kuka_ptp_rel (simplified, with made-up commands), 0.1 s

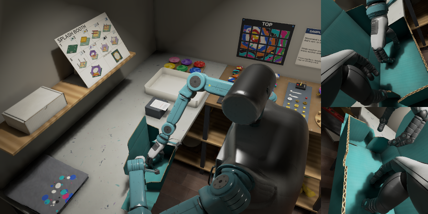R joints 98 8 -147 84 163 2 -54, 473 -33 16, -1 -1 -100, 47 88 -1, 36, tips 14 18 124, 21 69 124, 4 69 124. L joints 54 38 -66 100 60 -53 0, 476 93 87, 1 -3 -100, -58 81 -3, 36, tips 16 -21 124, 21 -72 125, 4 -71 125. Torso joints 387. Base. Camera 0 692 1129, 39 -66 -64, -88 -47 -5

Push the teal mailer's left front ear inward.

R: GRIP(21.2)
L: PTP_REL {A1 -4.62, A2 2.59, A3 2.15, A4 6.57, A5 -9.61, A6 0.21, A7 10.76}
L: GRIP(39.6)
